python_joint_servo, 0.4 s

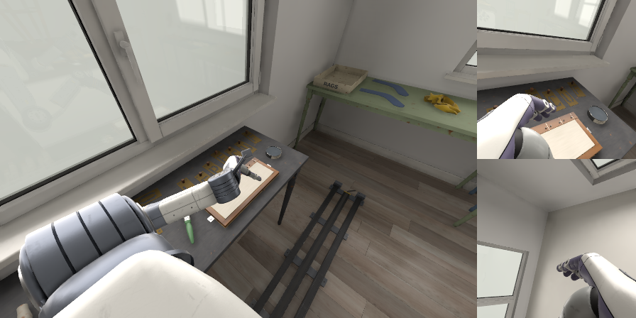R joints 19 40 -19 122 -48 -32 15, 614 -288 1216, 84 -52 16, 36 75 56, 96, tips 15 -12 123, 21 106 124, 4 106 125, -13 107 122, -28 104 102. L joints -9 41 -8 131 -10 -77 123, 499 350 957, 74 -20 -64, -26 -97 0, 96, tips 15 12 123, 21 -106 124, 4 -106 125, -13 -107 122, -28 -104 102. Torso joints 745. Base. Head 42 43. Camera 112 55 1462, 54 49 -68, 67 -74 0
right.servo_j([0.324, 0.702, -0.337, 2.125, -0.845, -0.565, 0.260])
right.gripper.move(0.096)
right.move_thumb(0.015, -0.012, 0.123)
right.move_index(0.021, 0.106, 0.124)
right.move_middle(0.004, 0.106, 0.125)
right.move_ring(-0.013, 0.107, 0.122)
right.move_little(-0.028, 0.104, 0.102)
left.servo_j([-0.154, 0.717, -0.143, 2.288, -0.183, -1.341, 2.146])
left.gripper.move(0.096)
left.move_thumb(0.015, 0.012, 0.123)
left.move_index(0.021, -0.106, 0.124)
left.move_middle(0.004, -0.106, 0.125)
left.move_ring(-0.013, -0.107, 0.122)
left.move_little(-0.028, -0.104, 0.102)
torso.move(0.745)
base.move(0.000, 0.000, 0.000)
head.move(0.731, 0.754)

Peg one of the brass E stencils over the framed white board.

right.servo_j([0.175, 0.697, -0.267, 2.183, -0.628, -0.795, 0.837])
left.servo_j([-0.153, 0.717, -0.143, 2.289, -0.182, -1.343, 2.146])
